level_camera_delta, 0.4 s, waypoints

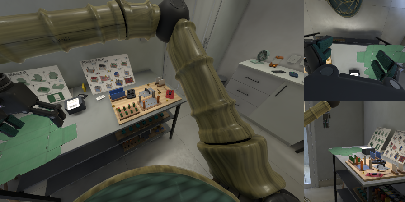R -366 286 193, 0 100 0, -96 0 -28, 112. Camera 618, 0 67 74, 100 0 0

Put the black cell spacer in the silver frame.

R503499509500500500457
